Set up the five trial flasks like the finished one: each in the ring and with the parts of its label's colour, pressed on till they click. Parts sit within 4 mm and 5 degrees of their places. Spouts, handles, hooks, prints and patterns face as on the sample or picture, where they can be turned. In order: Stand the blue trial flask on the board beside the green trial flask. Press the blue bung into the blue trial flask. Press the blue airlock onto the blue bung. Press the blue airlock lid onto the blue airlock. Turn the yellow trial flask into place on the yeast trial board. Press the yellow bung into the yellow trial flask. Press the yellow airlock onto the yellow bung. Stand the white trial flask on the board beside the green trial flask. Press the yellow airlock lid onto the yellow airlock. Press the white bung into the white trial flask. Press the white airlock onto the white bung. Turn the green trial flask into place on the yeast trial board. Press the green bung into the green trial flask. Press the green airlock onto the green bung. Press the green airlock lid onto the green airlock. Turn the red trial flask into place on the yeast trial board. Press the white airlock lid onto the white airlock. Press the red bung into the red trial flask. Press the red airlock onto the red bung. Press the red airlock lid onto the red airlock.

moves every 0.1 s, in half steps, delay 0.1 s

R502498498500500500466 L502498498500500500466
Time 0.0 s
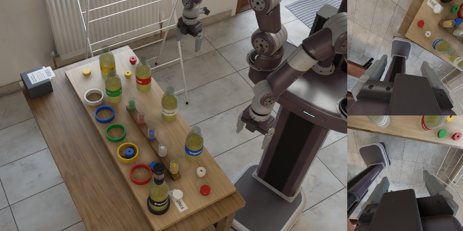C550 R523793604499600500423499564094e556679579 L579781468501600500424501565094e622670477

R503492494 L509498495
R502484484498498502500 L519496488498504502500
R502470466498492504500 L539490474498508504500
R504456446496488504500 L562484460496512504500
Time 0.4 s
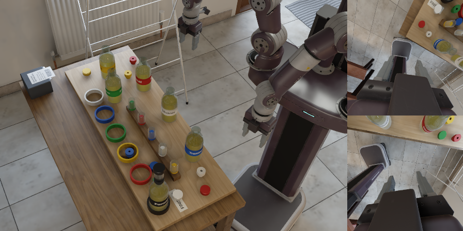C550 R523791602499600500422499563060e556678578 L581780467500600499425501566060e623669477

R505448428494488503500 L578484450493512505500
R503446416491486505500 L586484443493514505500
R502452408491486505500 L591486441495514506500
R500460403491486505500 L591490441496512504500
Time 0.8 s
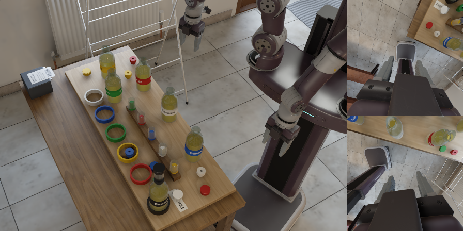C550 R524781585495600495417499555060e563670568 L598777456495600496432500573060e635663474

R500470400492486503500 L591492441494512503500
R501478396492486503500 L591494441494512503500
R501486394492488503500 L591496441496510504500
R503494396492488503500 L591498439496508504500
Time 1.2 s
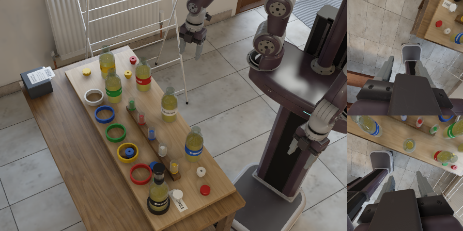C550 R523775564494599490411499546060e569664557 L616776443490599494439499579060e648659471

R503498396492488503500 L593500441496508502500
R501498396492488503500 L591500441496508502500
R500498400492490503500 L591500441496508502500
R502498408492490503500 L591500439496510502500
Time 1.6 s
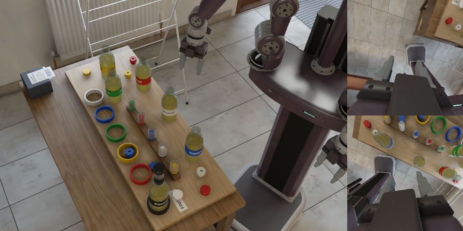C550 R524775541493599485408499539060e571663550 L635775431486599493444498583060e657659468

R502498426492492501500 L588500443496510504500
R501498452494496501500 L584500448496508502500
R500500476 L567500459496506500500
R499500490 L545500472
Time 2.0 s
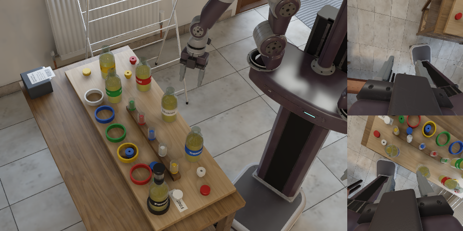C550 R524775527492598481406499535060e571663545 L653776419482598492450498586060e665661463

R500498498498498500500 L524498486498502500500
R500498502 L509498495
hold
hold
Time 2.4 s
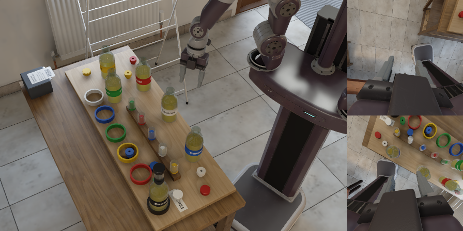C550 R524774526492598480406499534060e571664545 L657776416482598492451499587060e667662460

hold
R500504500 L502504500e500506502
R500518500e498520500 L502518500e500522504
R502532500e500534500 L500532500e500536504
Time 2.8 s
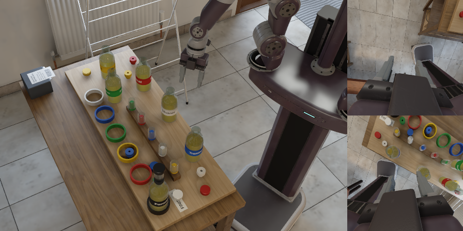C550 R524776526492598480406499534060e571664545 L657777416482598491451499587060e667662460

R502538502e502538500 L500538502e500540502
R500530502e502532500 L500532502e500532502
R500516500e500518500 L502516502e500516500
Le500502498
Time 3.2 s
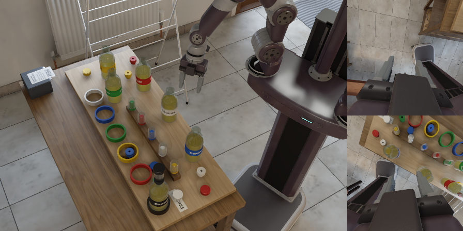C550 R524783526493598480406500534060e571671545 L657784416482598491451499587060e667670461

hold
L500500500
hold
hold
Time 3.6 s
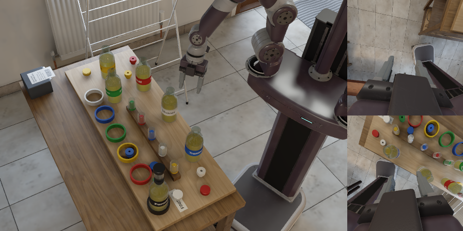C550 R524783526492598480406499534060e570672545 L657784416482598491451499587060e667670461

B500495497
B500485490
B501473481
B501461474
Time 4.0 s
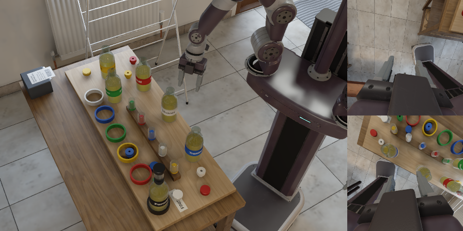C550 R522782530491598481407499536060e569672547 L653785417481598492453498588060e664670462

B501451468
R494502508 B500444462
B500439458
B500436456
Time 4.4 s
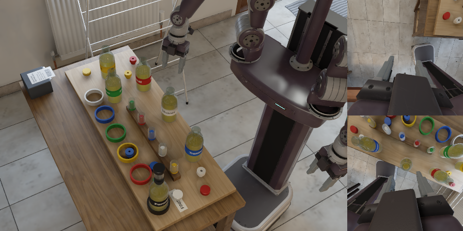C550 R507783554491598481410500544060e555672567 L627784430481598493461499592060e642670473

B500436457
B500438458
B500444462
B501451466
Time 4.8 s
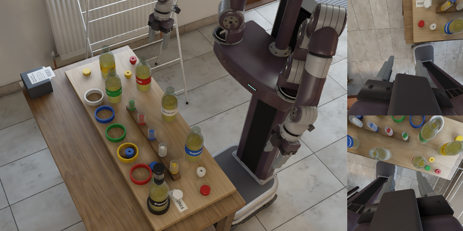C550 R489783594488598483417500556060e540672596 L590784453481598496475499597060e614670491

B501460473
B501471480
B500483489
hold
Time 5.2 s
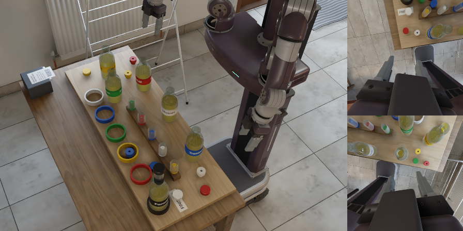C550 R482783615487598484422500562060e533672616 L572784468481598497482499598060e597670505

hold
hold
hold
hold
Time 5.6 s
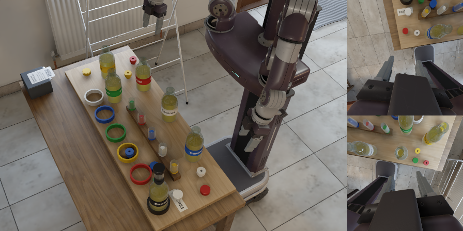C550 R483783614486598484422499562060e532672617 L573784467480598498482499598060e596670506

hold
hold
hold
hold
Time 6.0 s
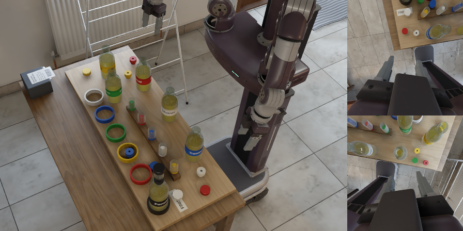C550 R482783615487598484422500562060e532672617 L572784468480598497482499598060e596670506

E505500
E526499
E558497
E591495
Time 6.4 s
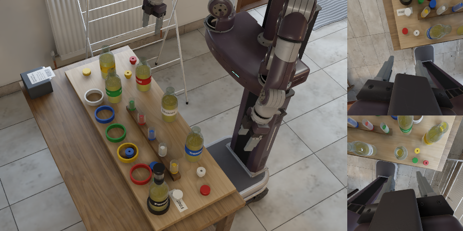C550 R482783615487598484422499562060e532672617 L572784467480598498482499598060e596670506

E615494
E623494
E613494
E587496
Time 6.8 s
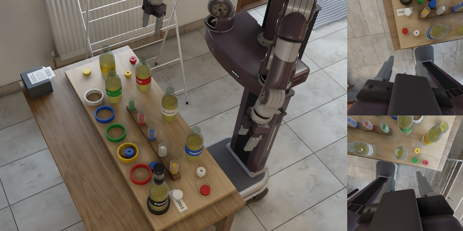C550 R482783615487598484422499562060e532672617 L572784467480598498482499598060e596670506

hold
hold
hold
hold
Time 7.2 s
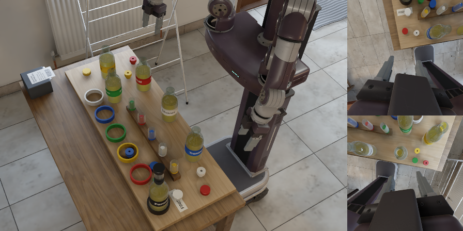C550 R482783615487598484422499562060e532672617 L572784467480598498482499598060e596670506

hold
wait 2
R506498490
R513498475
R524502449501500498500
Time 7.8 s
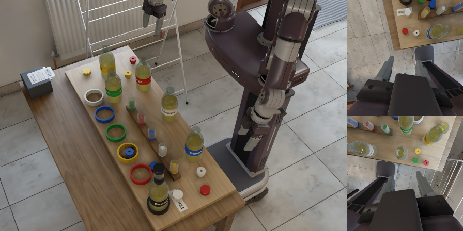C550 R483783613486598484422499562060e532672617 L572784468480598498482499598060e596670506

R532506428501498498500e508492475
R538508413501496498500e505490468 Le499498495
R542512406501494498500
R542514404501494498500
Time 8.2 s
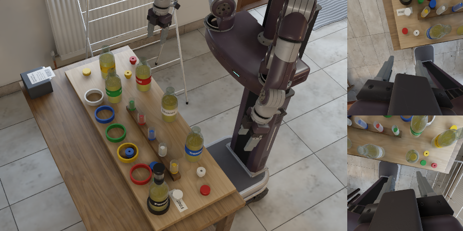C550 R490785597488598486421499561060e534670611 L572784468480598498482499598060e596670506

R542514404501494498500
R544514405499492497500
R542514404499492497500
R542514404499494497500
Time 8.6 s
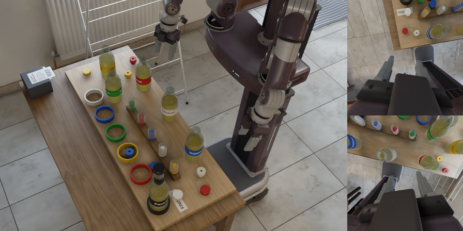C550 R499788576490599487418499557060e534670602 L572784467480598498482499598060e596670506

R542512404499496497500
R540512403501500498500
R541514401501502498500
R543516402499504497500
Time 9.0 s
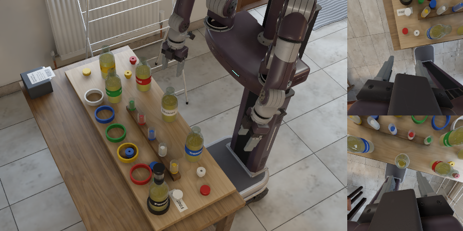C550 R508792555491599489417499556060e533672588 L572784467480598497482499598060e596670506

R542516404499506497500
R541516405499508497500
R541518405499510497500
R542520404499514497500
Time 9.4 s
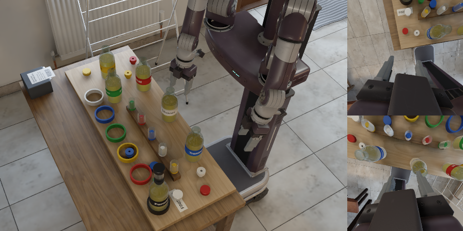C550 R517796534492599490420499560060e536678574 L572784467480598498482499598060e596670506

R542520404499516497500
R541522405499518497500
R540524407501520498500
R536528414499522497500
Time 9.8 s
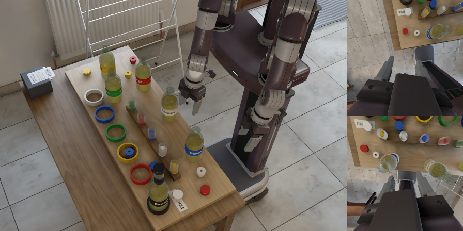C550 R526801513492599493428500570060e540686560 L572784467480598498482499598060e596670506

R533530426499522497500
R522524452498516499500
R512518477
R504510489498502499500
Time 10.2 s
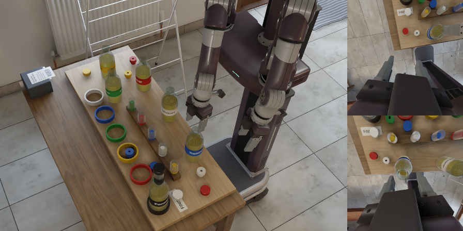C550 R532807500493600495438500579060e544697549 L572784467480598498482499598060e596670506

R502504497
R500500500
hold
hold
hold
